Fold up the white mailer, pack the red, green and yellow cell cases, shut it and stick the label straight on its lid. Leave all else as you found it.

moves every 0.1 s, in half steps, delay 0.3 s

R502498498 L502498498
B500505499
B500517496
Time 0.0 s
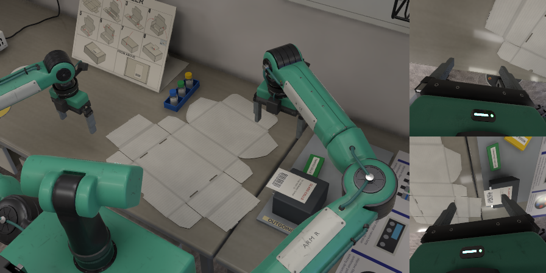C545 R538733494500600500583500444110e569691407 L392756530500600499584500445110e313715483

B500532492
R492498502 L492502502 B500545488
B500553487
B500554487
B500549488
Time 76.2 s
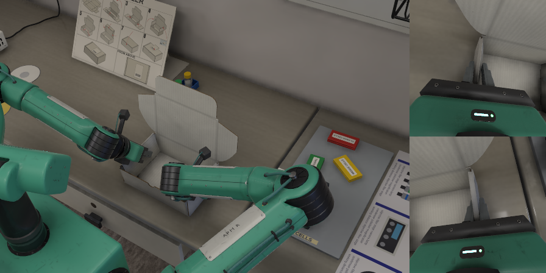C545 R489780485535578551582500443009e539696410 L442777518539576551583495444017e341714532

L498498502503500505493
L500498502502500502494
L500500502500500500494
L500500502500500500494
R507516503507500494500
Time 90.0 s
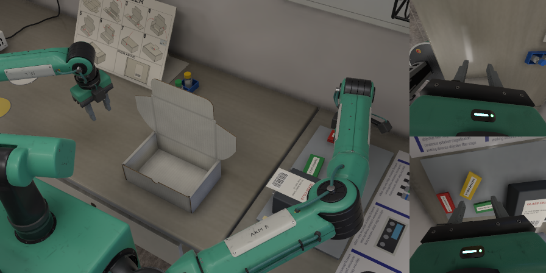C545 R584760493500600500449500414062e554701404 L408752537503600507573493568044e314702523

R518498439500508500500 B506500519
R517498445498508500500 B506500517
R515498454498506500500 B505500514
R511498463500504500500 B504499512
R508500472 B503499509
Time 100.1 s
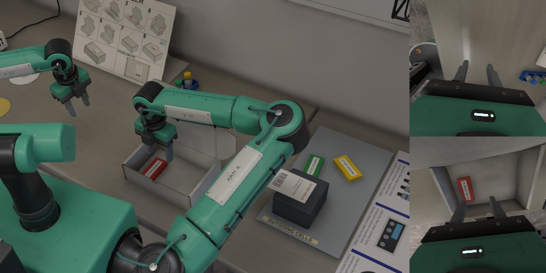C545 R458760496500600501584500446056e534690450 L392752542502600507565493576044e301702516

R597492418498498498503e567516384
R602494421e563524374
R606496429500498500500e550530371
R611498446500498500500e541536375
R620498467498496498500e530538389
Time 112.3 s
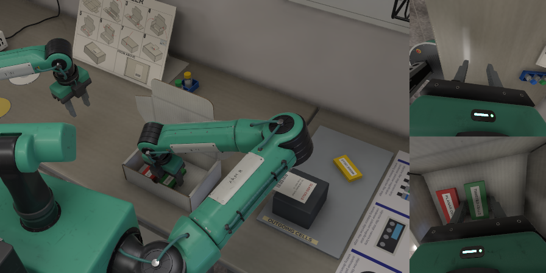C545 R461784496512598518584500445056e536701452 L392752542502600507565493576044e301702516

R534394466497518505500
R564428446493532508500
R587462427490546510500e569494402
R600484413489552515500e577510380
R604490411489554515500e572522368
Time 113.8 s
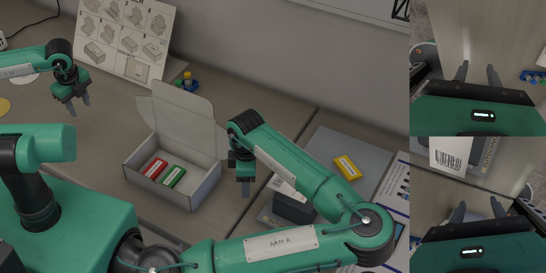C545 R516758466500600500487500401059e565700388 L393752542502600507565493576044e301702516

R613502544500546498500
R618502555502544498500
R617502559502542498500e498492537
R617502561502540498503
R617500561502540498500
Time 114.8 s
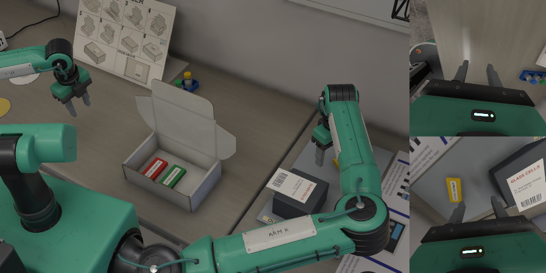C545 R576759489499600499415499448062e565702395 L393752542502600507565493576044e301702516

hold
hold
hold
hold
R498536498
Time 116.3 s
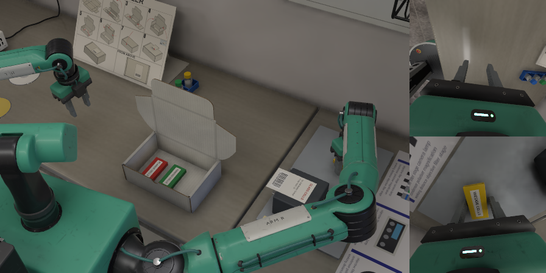C545 R591783496500600500407500463047e563711408 L393752542502600507565493576044e301702516

R498488498500500500492
R498444498e496476503
R498394498500500500492e494456501
R489370494500498500500e492448493
R472380485500494500500
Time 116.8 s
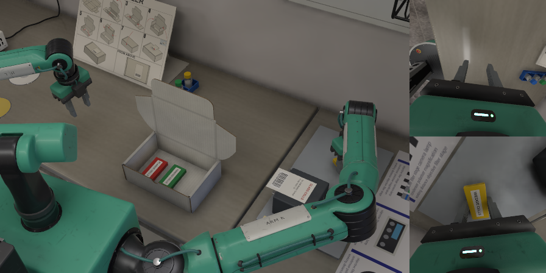C545 R590781496500600500407500463043e563711408 L393752542502600507565493576044e301702516

R438420468500480500500
R406462450500464500500
R388488442500458500500
R383496441498458500500
R381500441498458502500
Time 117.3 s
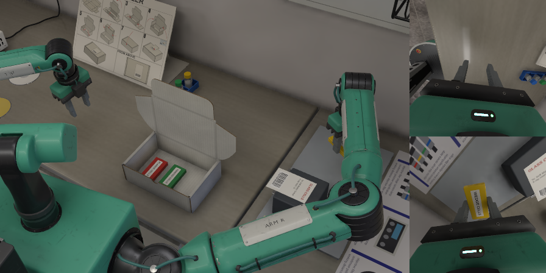C545 R581754492500600500412501453043e563699402 L393752542502600507565493576044e301702516

R379500442498458502500e503504458
R381500439498458502500e501500467
R381500441498458502500e501500475
R383500447500456502500e499500488
R387500456500454500500
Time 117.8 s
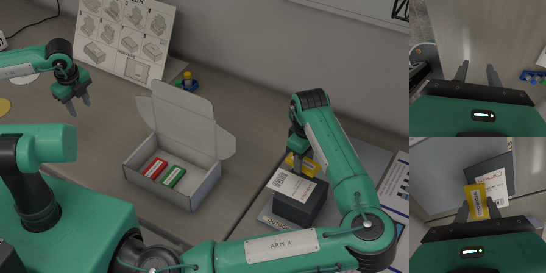C545 R550753476501600500436501423043e565701385 L393752542502600507565493576044e301702516

R400500472498450500500
R412500488498446502500
R416500497498444502500
R418500499500444502500e490478551
R418500501500444502500
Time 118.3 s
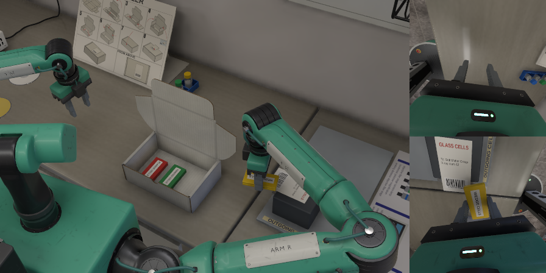C545 R522753466501600500474500403043e565700383 L393752542502600507565493576044e301702516

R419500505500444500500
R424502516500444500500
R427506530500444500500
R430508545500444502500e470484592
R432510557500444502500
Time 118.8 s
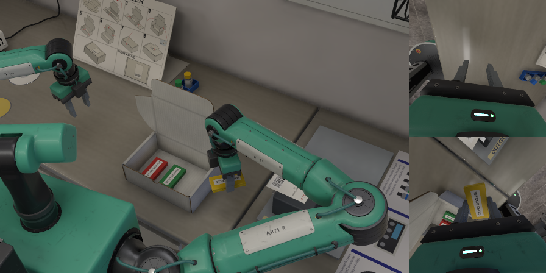C545 R500754467501600500527500404043e563695396 L393752542502600507565493576044e301702516

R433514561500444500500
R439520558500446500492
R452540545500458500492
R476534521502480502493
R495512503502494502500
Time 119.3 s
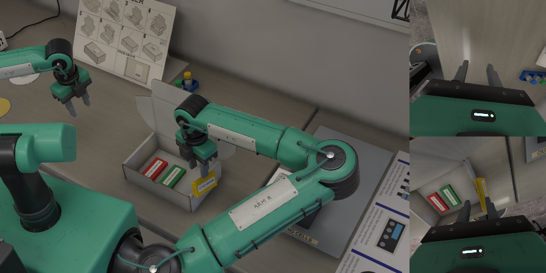C545 R482757481501600500572499430034e555692421 L392752542502600507565493576044e301702516

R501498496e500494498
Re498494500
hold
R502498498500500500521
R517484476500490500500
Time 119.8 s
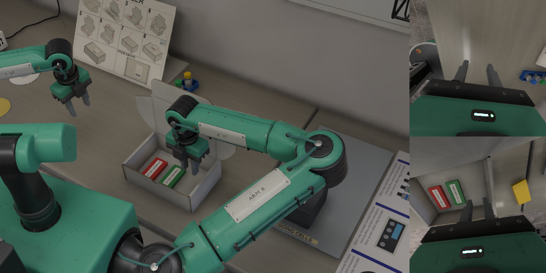C545 R477762485500600500581500442025e551694431 L392752542502600507565493576044e301702516

R538466447500478500526
R558470424500474500500
R568486416500472500508e547516392 L501496496
R572498413500472500500e543522383
R570502416500474500500
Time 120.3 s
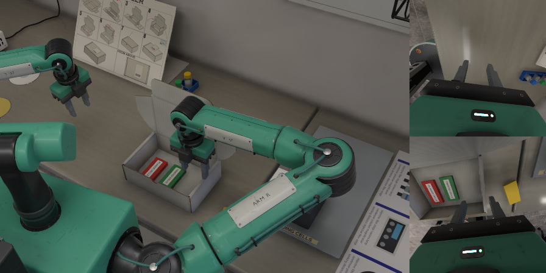C545 R482758478500600500587500450054e554694424 L392752542502600507565493576044e301702516

R561530430500480498500
R549562449498486498500
R527554472
R510522490500498500503
hold
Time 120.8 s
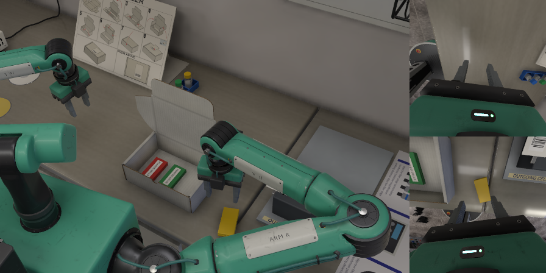C545 R500762458500600501596500471062e565701394 L392752542502600507565493576044e301702516

hold
hold
hold
hold
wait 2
R500498498
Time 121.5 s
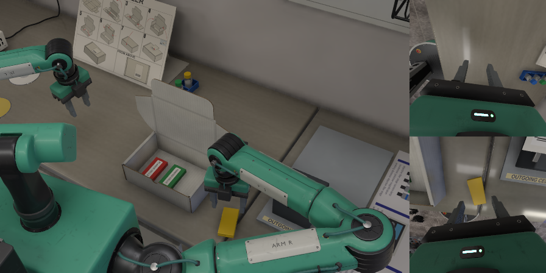C545 R502767456500600500596500473065e566706388 L393752542502600507565493576044e301702516

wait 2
R497528496500498500500
R497558496500494500500e502518510
R499566496500492500500e501520512
R500554498e499516513
R498546498500498500500
R498538498
R500522498
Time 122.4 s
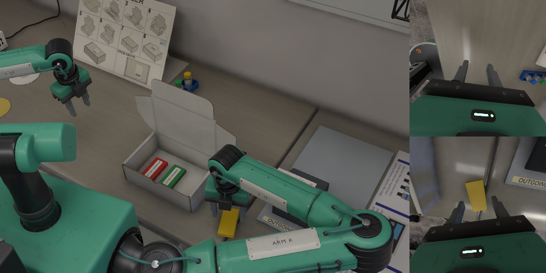C545 R502778455500600500597500477065e566709390 L393752542502600507565493576044e301702516

hold
hold
R500496498500500500460
hold
hold
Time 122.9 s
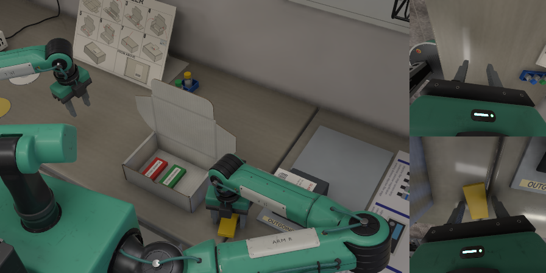C545 R502785455500600500597500477065e566712391 L393752542502600507565493576044e301702516

hold
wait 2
R498492498
R498460498
R500426500
R500408498
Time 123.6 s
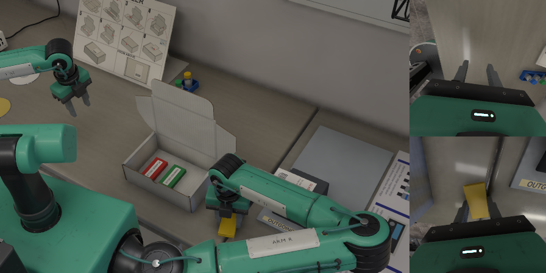C545 R502785455500600500597500477043e566712391 L393752542502600507565493576044e301702516

R498408500e497464495
R488416513500504500500e492458518
R473428528500508500500e487456546
R457456548500514498500
R445480561500520500500
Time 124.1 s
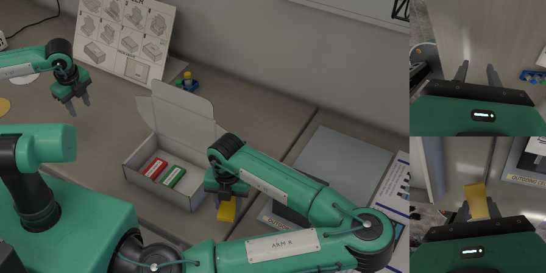C545 R502765456500600500597500477043e566706389 L393752542502600507565493576044e301702516

R441494568500522500500
R439498568502522500500e466474599
R439498568502522500500e459476597
R440500566502520502500e455482589
R445516561500520502500
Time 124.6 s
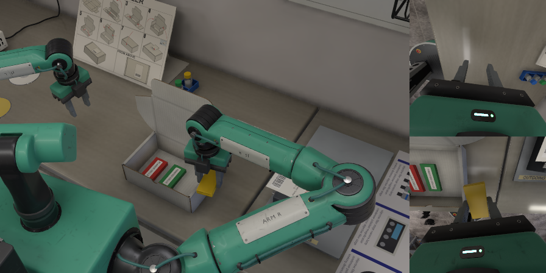C545 R489757471500600499592499461043e561696409 L393752542502600507565493576044e301702516

R455538550500518502500
R476562530
R493580508502502500500
R503582495e503540514
R503574495e501532512
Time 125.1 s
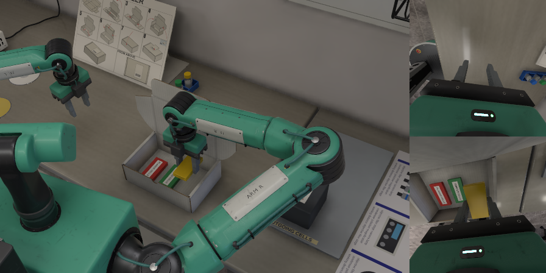C545 R475762487500600499584500446043e550693432 L392752542502600507565493576044e301702516

R502562498
R502548498
R502524498
R502506498
hold
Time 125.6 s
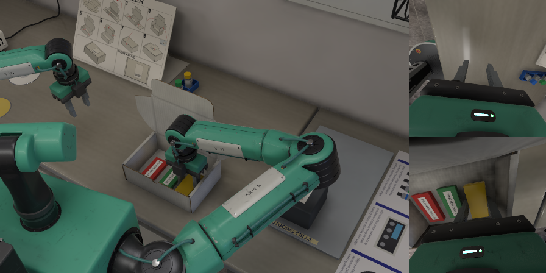C545 R475782487500600500584500446043e549702437 L392752542502600507565493576044e301702516

hold
R502504498500500500513 L529472484498498500500
R502496498500500500512 L557444468498496500500
R502458498 L569432461498494502500
R500416498 L567434461498494500500
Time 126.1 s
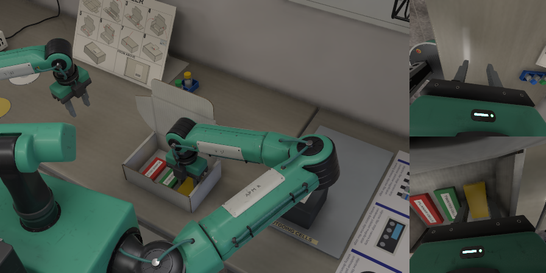C545 R475784487500600500584500446046e549704437 L393751542502600507564494576044e301702516

R499398496 L566434462496494501500e567454517
R501398496500502500497 L566434464496496501500
R507402492500506500500e499452476 L569438467496496501500
R512406489500514500500e500452471 L574444472496494501500
R517416484500532500500e505458464 L580462491498494500500
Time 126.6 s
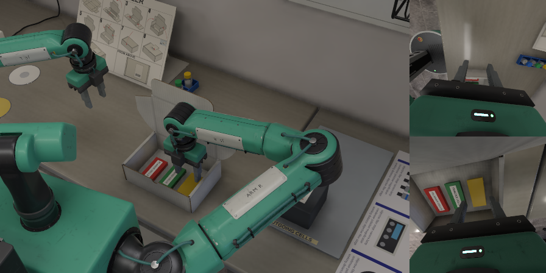C545 R475767487500600500584500446052e549698435 L411734532501600504560496580044e317692522

R522426477500548500500e508464460 L586482512498494500500
R527432474500556500500e509468455 L589504532496494501500
R529432473500558500497e509468453 L580512538496494499500
R529432471500558500500e508470451 L546512525
R529432473500558500497e508474451 L514504509
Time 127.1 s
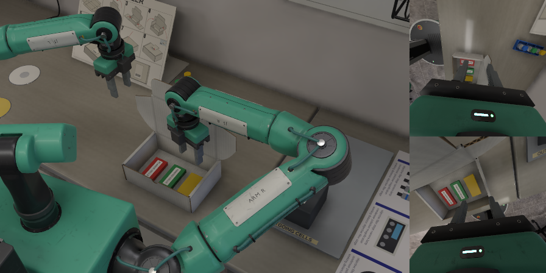C545 R479745483500600500566500424052e550686425 L433724531500600501556499583044e339683524

R537438480500558500500e507480454
R545446489500558500500e505484458 L496498499502500500500
R554458503498556500500e506490468
R556470515498556498500e502492481
R548486533500558498497e498494498
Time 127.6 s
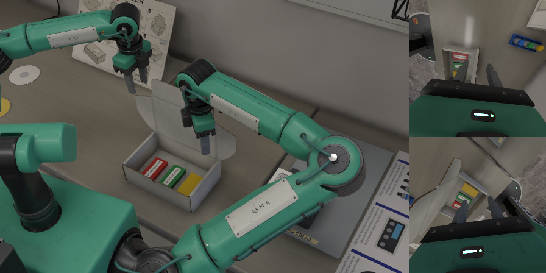C545 R489727477500600501516501401048e553678411 L441726536500600500555500584044e350684526

R537500547502558498500e492494518
R527512560502556500500e487496533
R519518561500552500500e486496540
R511514541500534500500
hold
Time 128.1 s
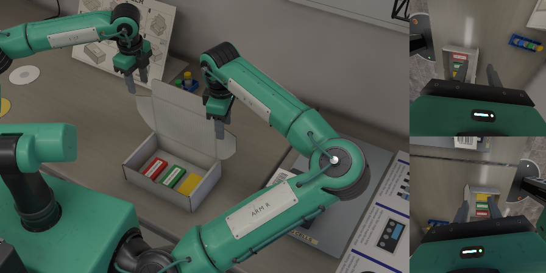C545 R502723485500600500463500407045e553675407 L441726536500600500554500584044e350684526

hold
hold
hold
hold
hold
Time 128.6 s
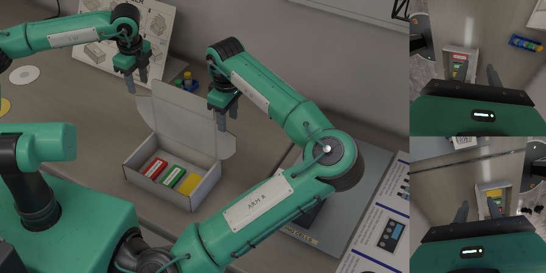C545 R504726492500600500445499416045e551675413 L441726536500600500554500584044e350684526

L498498500
hold
L498498498
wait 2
R500528498500500500495 L498528498500500500495
R500558498500500500489 L500560498500500500490
R500574498 L502574500
R500566498 L502566500
